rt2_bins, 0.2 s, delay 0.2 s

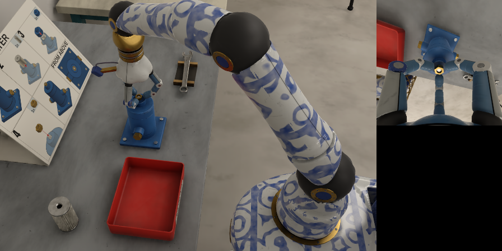R 507 -242 145, -1 -1 -100, -19 -98 1, 24, tips 0 -20 133, 17 10 132, -17 10 133. Base. Camera 281 442 861, 8 -64 -76, -99 -13 0

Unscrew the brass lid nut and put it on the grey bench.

0 128 128 128 127 127 38 212 128 128 128 128 128 128 128 128 128 128 128 128
